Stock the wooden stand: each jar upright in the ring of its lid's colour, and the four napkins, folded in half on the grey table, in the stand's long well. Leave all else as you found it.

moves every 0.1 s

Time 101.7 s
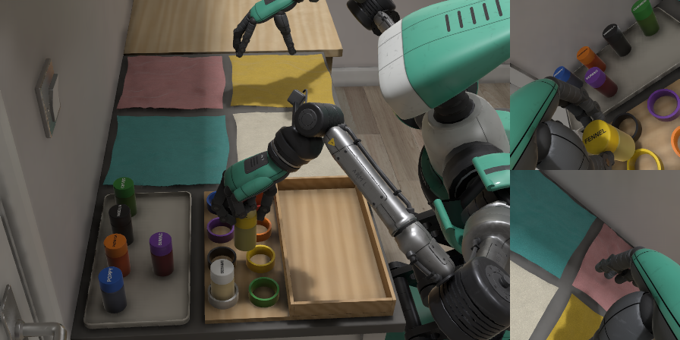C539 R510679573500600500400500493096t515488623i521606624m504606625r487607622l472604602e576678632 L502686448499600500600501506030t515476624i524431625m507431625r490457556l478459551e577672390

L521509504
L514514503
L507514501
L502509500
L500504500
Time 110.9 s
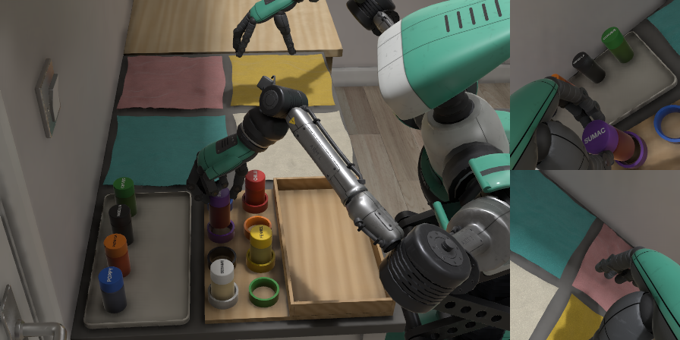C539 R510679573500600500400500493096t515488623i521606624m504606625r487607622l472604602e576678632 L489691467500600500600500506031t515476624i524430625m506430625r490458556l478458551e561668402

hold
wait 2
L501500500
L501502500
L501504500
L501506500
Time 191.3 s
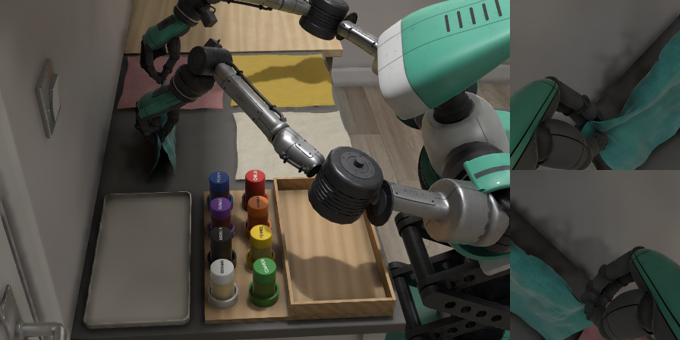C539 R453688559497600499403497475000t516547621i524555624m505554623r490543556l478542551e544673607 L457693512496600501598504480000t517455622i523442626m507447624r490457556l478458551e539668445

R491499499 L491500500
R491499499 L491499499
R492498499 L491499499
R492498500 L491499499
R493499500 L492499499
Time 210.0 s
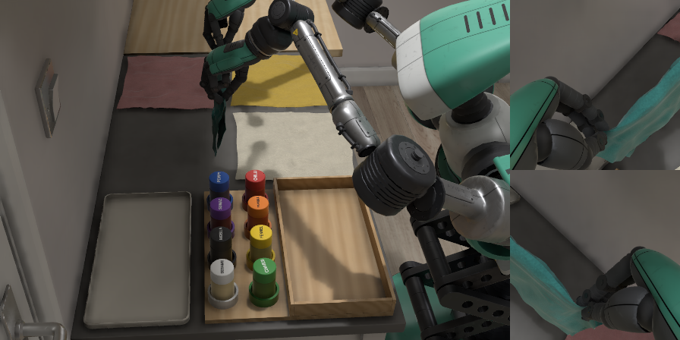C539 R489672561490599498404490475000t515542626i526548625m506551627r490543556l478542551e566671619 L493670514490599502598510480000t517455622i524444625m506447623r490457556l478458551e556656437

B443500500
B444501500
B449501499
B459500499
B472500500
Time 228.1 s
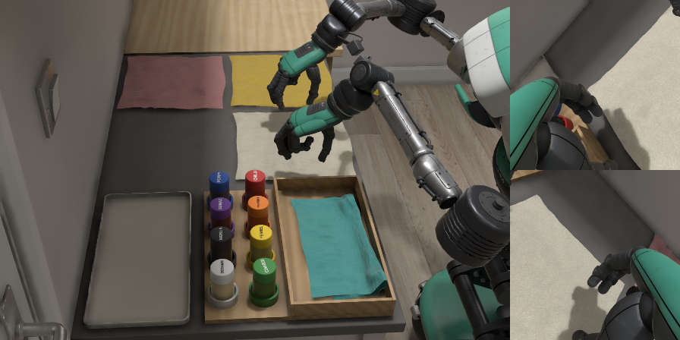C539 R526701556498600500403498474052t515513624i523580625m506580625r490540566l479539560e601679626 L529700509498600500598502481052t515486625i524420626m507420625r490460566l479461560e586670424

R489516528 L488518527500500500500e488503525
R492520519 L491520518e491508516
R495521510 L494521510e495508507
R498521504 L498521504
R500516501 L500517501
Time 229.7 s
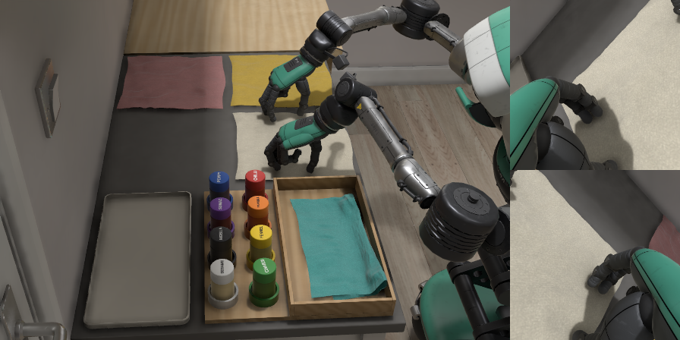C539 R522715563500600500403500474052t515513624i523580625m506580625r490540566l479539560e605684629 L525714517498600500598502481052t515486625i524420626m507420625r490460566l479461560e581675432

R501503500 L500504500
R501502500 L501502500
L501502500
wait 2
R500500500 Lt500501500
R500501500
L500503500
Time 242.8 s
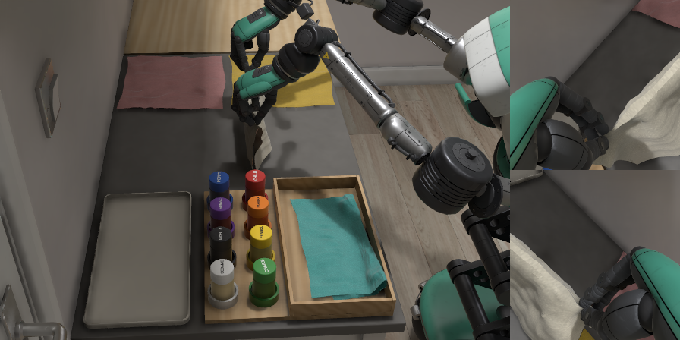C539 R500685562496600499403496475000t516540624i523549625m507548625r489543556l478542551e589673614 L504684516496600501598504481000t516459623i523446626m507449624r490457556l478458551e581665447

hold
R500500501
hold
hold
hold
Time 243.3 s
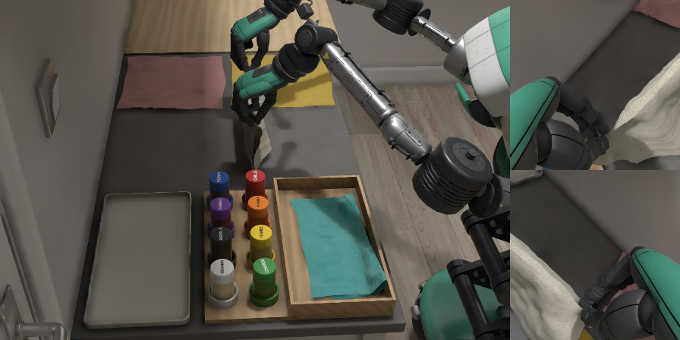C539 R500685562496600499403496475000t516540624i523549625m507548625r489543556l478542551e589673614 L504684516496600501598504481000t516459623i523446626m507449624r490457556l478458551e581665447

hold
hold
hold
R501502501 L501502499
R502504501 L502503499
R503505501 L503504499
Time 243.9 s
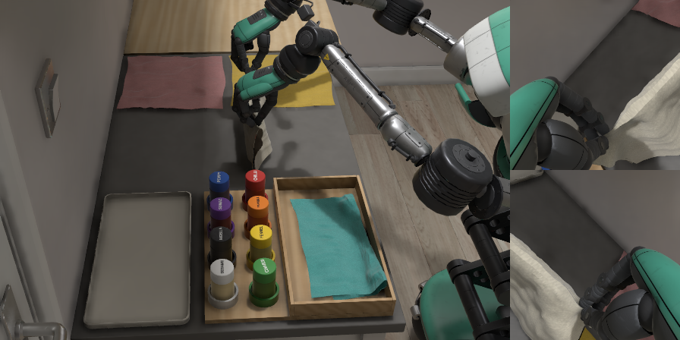C539 R501686563496600499403495475000t516540624i523549625m507548625r489543556l478542551e589673614 L504685516496600501598504481000t516459623i523446626m507449624r490457556l478458551e581665447

R503505501500500501500 L503505499
R504505501 L504505499500500501500
R505505501 L504504499
R506504501 L505504499
R506504501 L507504500
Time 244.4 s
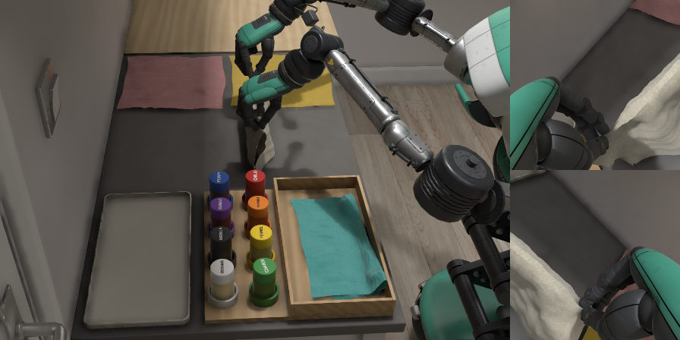C539 R503689563495600499403495475000t516540624i523549625m507548625r489543556l478542551e591674617 L506687516495600501598505481000t516459623i523446626m507449624r490457556l478458551e581666444

R508504501500500501500 L508504500
R510503502 L509503499500500501500
R512502502 L512502500
R513502501499500501500 L514502500500500501500
R514503501 L514502500500500501500
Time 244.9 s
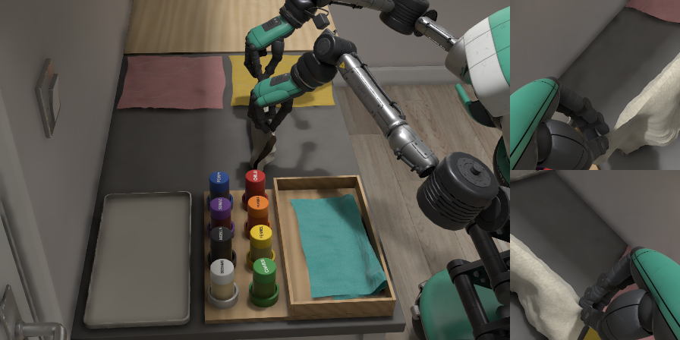C539 R508690563493600498403493475000t516540624i523549625m507548625r489543556l478542551e595676621 L511689516494600501598507481000t516459623i523446626m507449624r490457556l478458551e581667440

R515503502500500501500 L515503500500500502500
R516504502500500501500 L515503500
R516505501500500502500 L515504500500500501500e504497490
R515506502499500502500 L515505500501500501500
R515506502 L516506500501500502500
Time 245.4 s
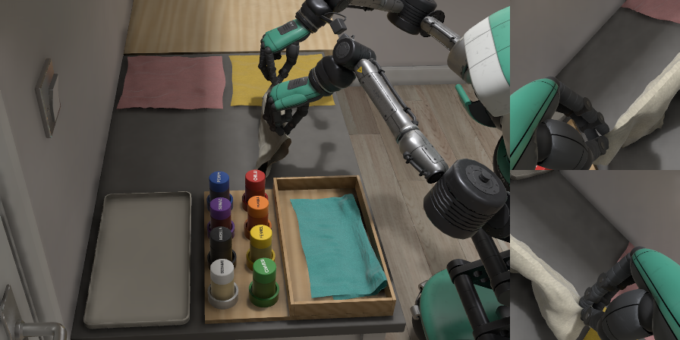C539 R516693564490599497404489475000t516540624i523549625m507548625r489543556l478542551e601679626 L520691517490600502598510481000t516459623i523446626m507449624r490457556l478458551e583666435

R515508501500500501500 L516508501500500502500
R515508501500500502500 L515508500500500502500
R516509501499500502500 L515509500500500502500
R516509501499500502500 L515509500500500502500
R515510501500499502500 L515509501
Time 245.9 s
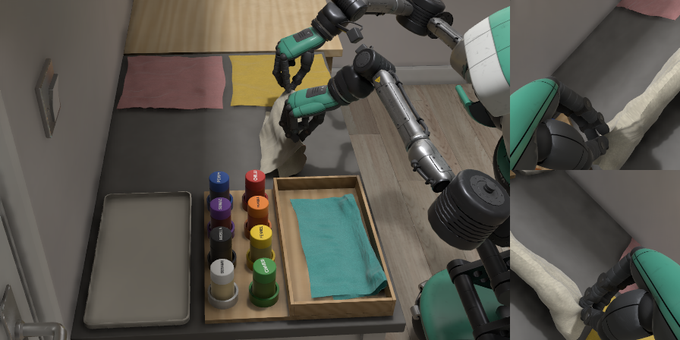C539 R524697564486599496404486475000t516539624i523549625m507548625r489543556l478542551e608682631 L527696517486599503597514481000t516459623i523446626m507449624r490457556l478458551e584668431

R514510501500499502500 L514509500500500501500
R514510501 L514510500500500502500
R514510501499500501500 L514511500
R513511501499500502500 L513510501501500501500
R512511501 L512510501501500501500
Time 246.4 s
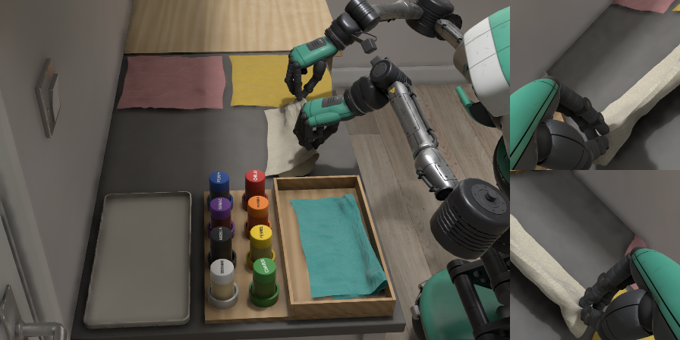C539 R530703564483598495405482475000t516539624i523549625m507548625r489543556l478542551e615685634 L534701518483599504597517481000t516459623i523446626m507449624r490457556l478458551e585670428

R512511501500500501500 L511510500e502500495
R511510501 L511510500500501501500
R510510501500500501500 L510509501
R509509501 L509509500500500501500
R509509500 L508509500
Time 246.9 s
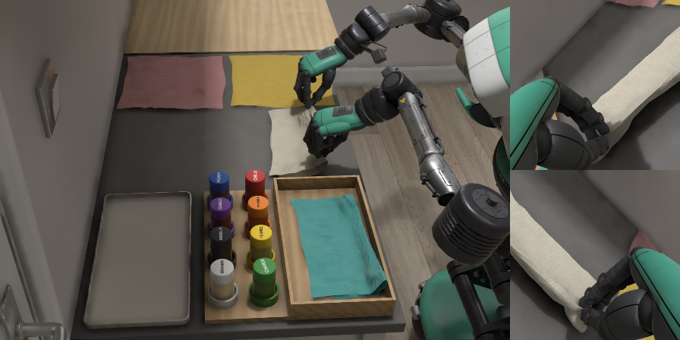C539 R536708565481598495405481475000t516539624i523549625m507548625r489543556l478542551e621687636 L539706518482598504596519481000t516460623i523446626m507449624r490457556l478458551e585671426

R508509500499500501500 L508508500500500501500
R507508501 L507507500
R507508501 L507507500500500501500
R506507501 L506507500
R505507501500500501500 L505507500
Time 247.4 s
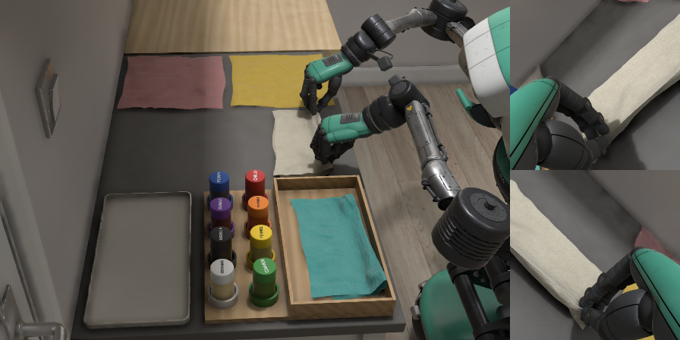C539 R539712565480598494405480475000t516539624i523549625m507548625r489543556l478542551e625689638 L542710518480598504596520481000t516460623i523446626m507449624r490457556l478458551e585672425

R504506500 L505506500
R504505500 L504505500
L503503500
hold
R501500500
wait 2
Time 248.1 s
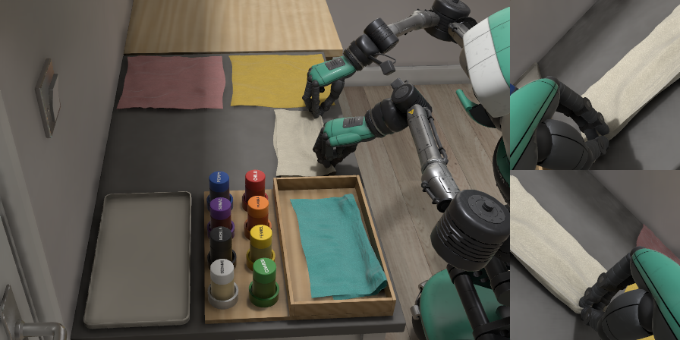C539 R540714565480598494405479475000t516539624i523549625m507548625r489543556l478542551e627689638 L544713518480598504596520481000t516460623i523446626m507449624r490457556l478458551e585673425

Ri496486494m498487493 Lt502476489
Rt501520492i497490496m498492495r500499502l500499501 Lt501482493i498511496m498506497r500501502l500501501
R501499500t500505498i500505500m500504499r500499504l501499503 L501499500t500498499i500499499m499495500r500502507l501502505
R502499500500500499500t499501500i500505500m501506500r501497507l501498507 L502499500t499503501i501497500m499494502r500502506l501503506
R502499501t499494501i500510501m502513501r500498508l501499505 Lt499511501i501491499m500488501l501502507
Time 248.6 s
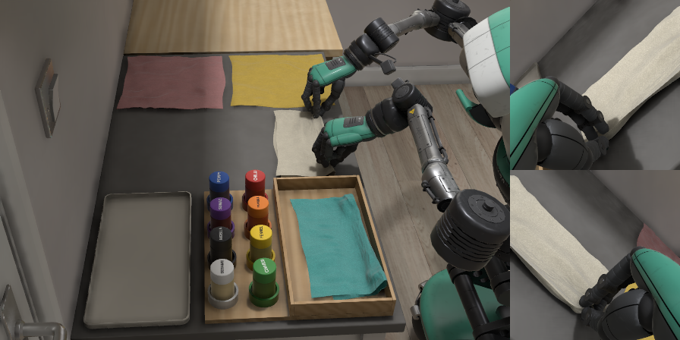C539 R541714565480598494405479475000t516539624i523551626m506551624r490541560l478540554e627689638 L544712518480598504596520481000t516460623i523444625m506445624r490459561l478460555e585673425

R502499500501500499500t499497501i501508499m501507501 L502499500500500499500t498508502i501495500m500494502r500500502
R502498500501500498500t500492501i500512499m501510501r500500502l500500502 L503498500499500498500t499509501i500492500m500492500r500500502
R503497500501500497500t500490500i500512499m500510500r500500501 L503497500499500497500t500510500i500490500m500491500r500500502
R503496500501500497500t500488500i500512500m500511500 L502496500499500496500r500500502
R502495500501500496500l500500501 L502495500500500496500i500495500r500500502
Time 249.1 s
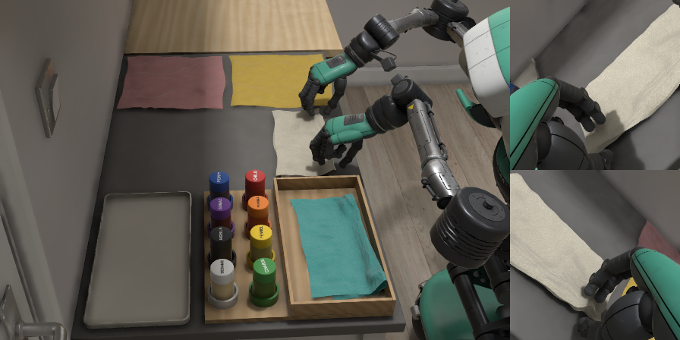C539 R542713565484599496405484475024t515528625i523567625m507567625r490540566l478540558e626689638 L545711518484599503597516481028t515475624i524431625m506431625r490459564l479461559e584672426

R500494500501500496500 L501494501500500496500e501494502
R500493499501500496500i500501500 L500494500499500496500
R500493499501500496500 L500493500499500496500
R500494500501500496500 L500493500499500496500
R499494500501500496500l501499501 L499494500499500496500
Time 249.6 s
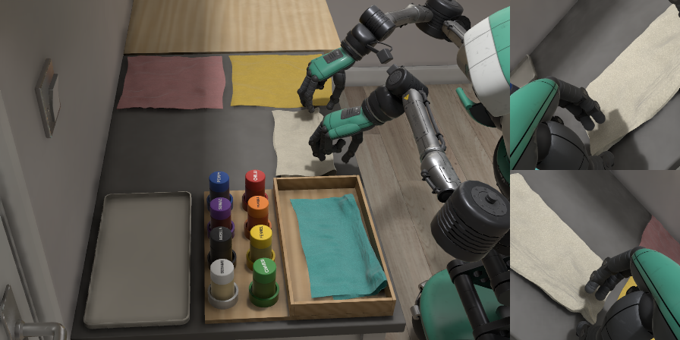C539 R542710565492600498403492475032t514523624i524570625m507570625r490540566l478540559e622687637 L546708518493600501598507481032t515477624i524430625m506430625r490459565l479461559e585670427

R500494500501500497500 L499495500499500497500
L500496500500500498500
hold
hold
hold
R500501500 L500501500
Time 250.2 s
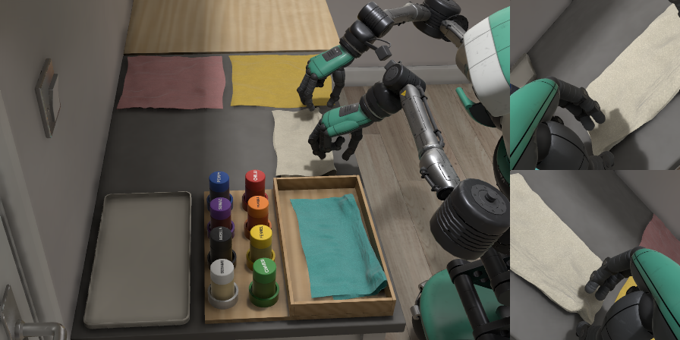C539 R542709565494600499403494475032t514523625i524570625m507570625r490540566l479539560e620686636 L546707518495600501598505481032t515477624i524430625m506430625r490459565l479461559e584670428

R500503500 L500503500
R500506500 L501507500
R500508500 L502509500
R500510500500500499500 L502511500
R501511500 L502511500
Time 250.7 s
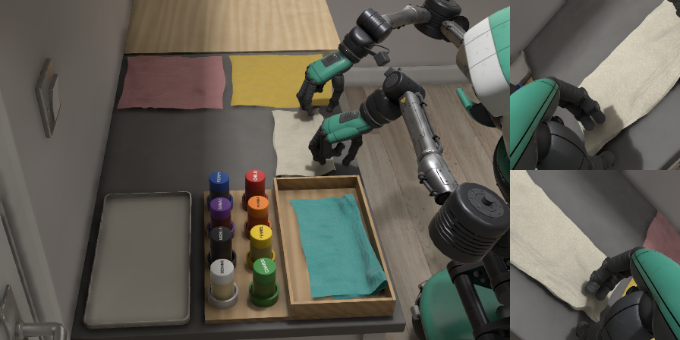C539 R542712565495600499403495475032t514523625i524570625m507570625r490540566l479539560e620687636 L546711518495600501598505481032t515477624i524430625m506430625r490459565l479461559e584672427

R501509500 L501510500
R500507500 L501507500
R500505500 L501505500
R500504500 L501504500
R501504500 L501504500
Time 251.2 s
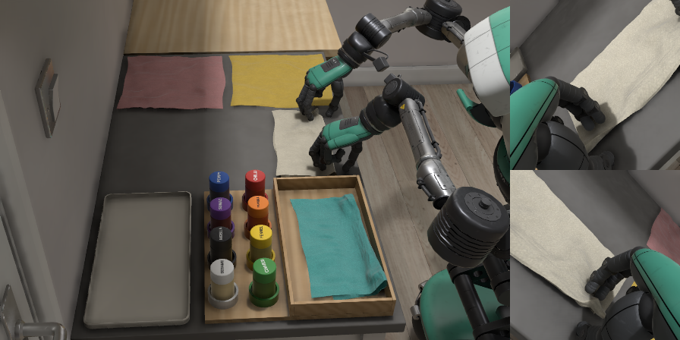C539 R542715565495600499403495475032t514523624i524570625m507570625r490540566l479539560e621688637 L547715518495600501598505481032t515477624i524430625m506430625r490459565l479461559e584673427

R500505500t501500500 L500503500
hold
hold
Rt501501500m500499500 L498503501t500499500m500501500
R498504499t501507499i500497500m500496499r500501499l500501499 L498503501499500499500t501493499i500503500m500504499r500500499l500499499
R498504499500500501500t502515496i499493498m499492497r500500497l500500497 L498503501t502483496i499507498m500508497r500500497l501499498
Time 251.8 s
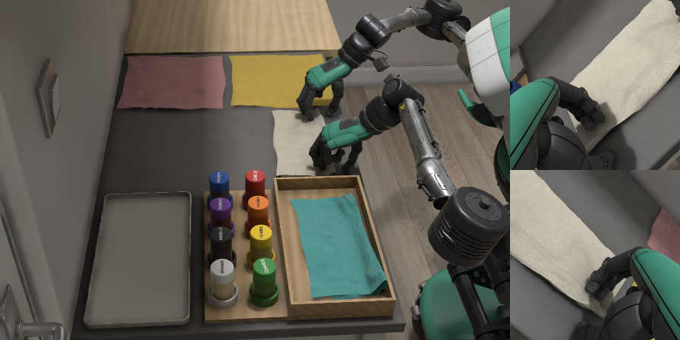C539 R542716565495600499403495475031t514524624i524570625m507570625r490540566l479539560e621688637 L546715518495600501598505481032t515477624i524430625m506430625r490459565l479461559e583674428

R497504499t502518495i499492498m499492497l501500497 L497503500t502481495i499508498m500508497l501500497
Rt503524493i499490498m499491497r500500497l501500497 L496502500500500501500t502478493i499510497m500509497r500500497l501500497
R497501499t502515496r500500497l501501497 L497501500t501487496i499507499r500500497
R499500500500500501500t501513496i499492498m500492498 L498500500500500501500t501488496i499508498m499507498l501500498
R499501500t501511496i499492498m500492498r500500497l500500498 Li499507499m499506499r500500497l500500498
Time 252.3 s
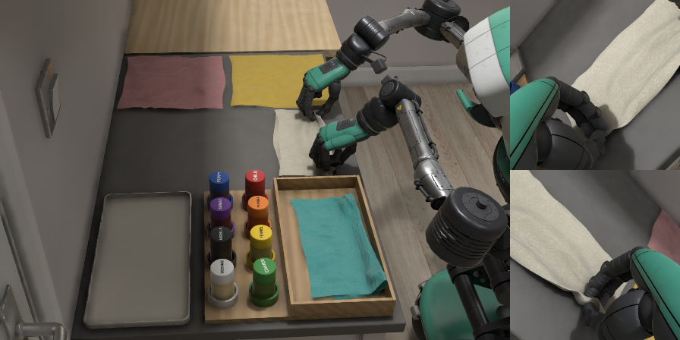C539 R541716565494600499403494475001t517544619i523560624m505559622r490540561l479540555e621688636 L545715519495600501598505480000t517454618i523441623m506442621r490460561l479461555e583674428

R498501500500500501500t500512496i499491498m500492498r500501497l500500498 L498500500501500501500t501491497i499508498m500506499l500500498
Rt500512495i499491497m500492497l500500498 Li499509498m500506499r500499497l500500498
R498501500i499490497m500491497r500501498l500501498 L498501500500500501500t501490496i499509497l500499498
R498501500499500501500t500513495r500501498 L498501501t501489496i499510497m500506498r500499498
R498501499t501514494i499489496m500491496l500501499 L498501501500500501500t501487495i499511497m500507498
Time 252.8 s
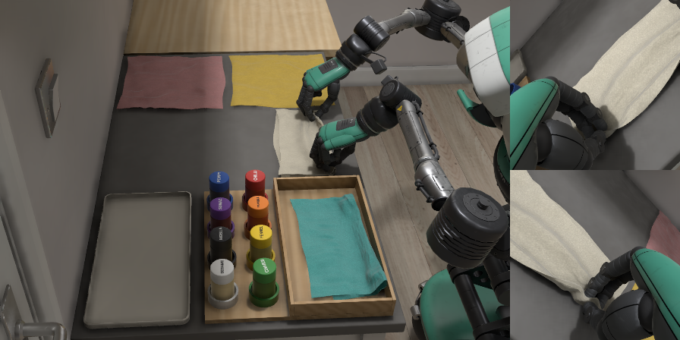C539 R540716565492600498404492475000t518544620i523559624m506557623r490541557l478541552e621688636 L544715519494600501598507481000t517454619i523441624m506446622r490459557l479460552e583674428

R498501499500500502500t500515494m499491496r500501499l500501499 L498501501500500502500m500507497r499499499l500499499
Rt500516493i499488496m499490496r499501499 L498501501t501485494i498513496m499508497
R498501500i498488496 L498502501t501484493l500499499
Rr500501499 L498502500i498513495m500508497r500499499
Rt500517493i498487496m500490495 Lt501483492i498514495
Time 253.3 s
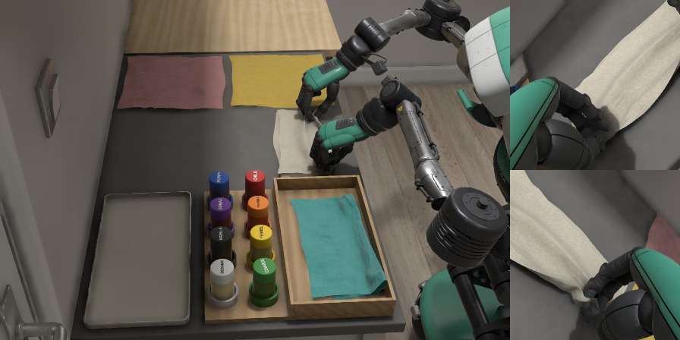C539 R540716564491600498404490475000t518544621i523559625m505556624r490542556l478542551e621688636 L544715519492600501598509480000t518454621i524442625m505448622r490458556l478459551e583674428

Rm500490495
Rt500517492i498487495 Lm499507496
Rt500518492i497486495m500489495 Lt500482491i496515494m499508496
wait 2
Rt500519491m499488494
Ri498485494
L499502500
R498499500 L499499500e501496500
R498496500 L498496500
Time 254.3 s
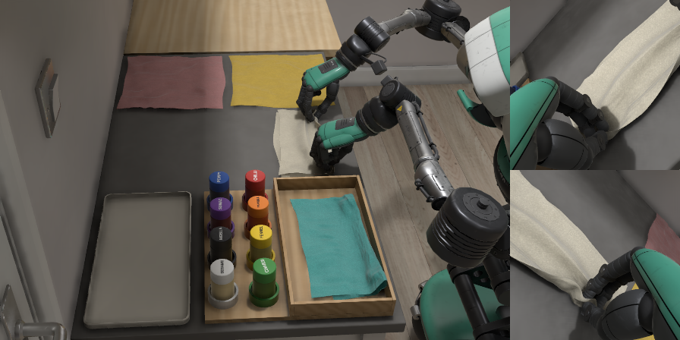C539 R539716564491600498404490475000t518544622i524558625m506555624r490543556l478542551e620688636 L544715519492600501598508480000t518454621i524442625m507449623r490457556l478458551e583674428

R498493500t500520491 L498492500
R498491500 L498490500t500481491
R499489500 L499488499
R499489500e497494500 L498488499
R498489500 L498488499
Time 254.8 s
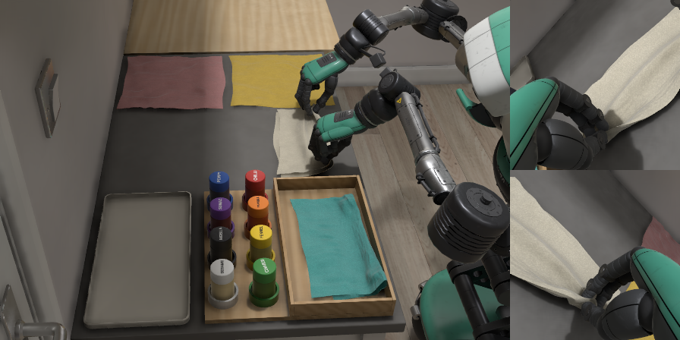C539 R538711564491600498404491475000t518544622i524558625m506555625r490543556l478542551e619687636 L542710519492600501598508481000t518454621i524442626m507449623r490457556l478459551e584672428

R498490500t500520490 L498489500
R499492500 L499491500i497516494
R499493500 L499493500
hold
Lm498508496
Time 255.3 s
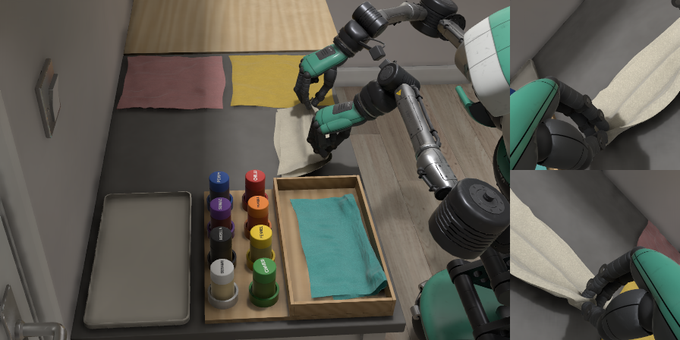C539 R537707564491600498404491475000t518544622i524558625m506555625r490543556l478542551e618685635 L542706519492600501598508480000t518454621i524442626m507449623r490457556l478458551e584670428

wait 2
Lm500507496
hold
L500499500
hold
R500499500
hold
R499498500 L500498499
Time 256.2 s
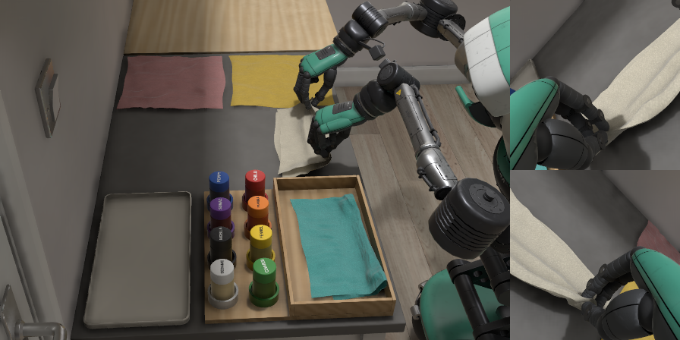C539 R537707564491600498404491475000t518544622i524558625m506555625r490543556l478542551e617685635 L541706519492600501598508480000t518454621i524442626m505451622r490457556l478458551e584670428

R497495500 L498496499
R496493500 L495493499
R495491500500500499500 L494491500
R495490501 L494490500
R494490501 L494490500
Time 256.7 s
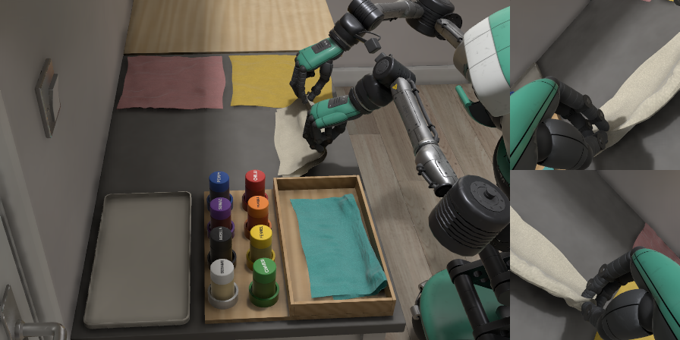C539 R535703565492600498404492475000t518544622i524558625m506555625r490543556l478542551e615684634 L539702518492600501598508481000t518454621i524442626m505451622r490457556l478458551e584669429

R494489499 L494489499e502493501
R493487500 L493488499
R493486500 L493487499
R493487500 L493486499
R493486499 L492485499
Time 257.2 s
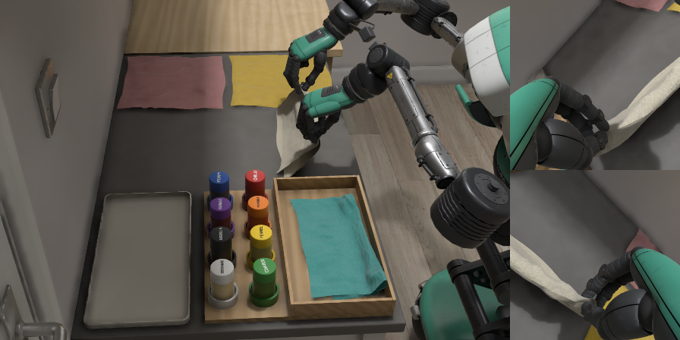C539 R531697564492600498404492475000t518544622i524558625m506555625r490543556l478542551e611682632 L535695518492600501598508480000t518454621i524442626m505451622r490457556l478459551e585666430

R493484499 L492484499
R492482499 L492483498
R492480499500500500500 L492481498
R492479498e490488492 L492479497500500499500e501497503
R492477497 L492477496e502492505
